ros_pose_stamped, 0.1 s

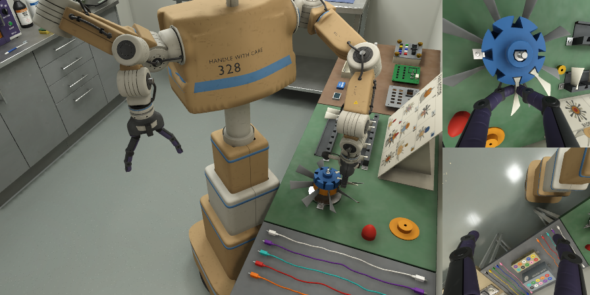R 272 -386 1167, 0 0 -100, 0 100 0, 126, tips 0 -74 146, 0 74 147. L 376 223 871, -18 17 -97, -65 72 25, 0, tips 0 6 145, 0 -8 146. Base. Camera 1056 -497 1809, -72 28 -63, 42 90 -8
right_pose: {position: {x: 0.2717, y: -0.3861, z: 1.1667}, orientation: {x: 0.000, y: -1.000, z: -0.001, w: 0.001}}
right_gripper: {position: 0.1261}
right_thumb: {thumb_x: 0.0000, thumb_y: -0.0744, thumb_z: 0.1461}
right_index: {index_x: 0.0000, index_y: 0.0736, index_z: 0.1467}
left_pose: {position: {x: 0.3765, y: 0.2230, z: 0.8708}, orientation: {x: 0.360, y: -0.925, z: -0.114, w: 0.054}}
left_gripper: {position: 0.0000}
left_thumb: {thumb_x: 0.0000, thumb_y: 0.0065, thumb_z: 0.1452}
left_index: {index_x: 0.0000, index_y: -0.0084, index_z: 0.1456}
base: {forward: 0.0000, left: 0.0000, turn_left: 0.000}

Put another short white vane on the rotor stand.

right_pose: {position: {x: 0.2718, y: -0.3861, z: 1.1667}, orientation: {x: 0.000, y: -1.000, z: 0.000, w: 0.001}}
left_pose: {position: {x: 0.3760, y: 0.2226, z: 0.8702}, orientation: {x: 0.360, y: -0.924, z: -0.114, w: 0.054}}
left_thumb: {thumb_x: 0.0000, thumb_y: 0.0015, thumb_z: 0.1427}
left_index: {index_x: 0.0000, index_y: 0.0000, index_z: 0.1421}
